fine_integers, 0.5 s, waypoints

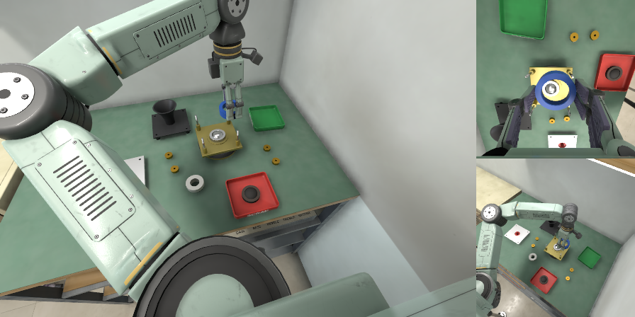R 684 -120 174, 0 -1 -100, -100 -5 0, 66. Base. Head -15 52. Camera 229 -20 519, 60 -16 -79, -26 -96 0
68356,-12045,17398,22701,-21672,125,6618,0,0,0,-2661,9054

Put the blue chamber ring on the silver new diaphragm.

69614,-7420,14276,22737,-21682,68,5881,-8,1,0,-2659,9049
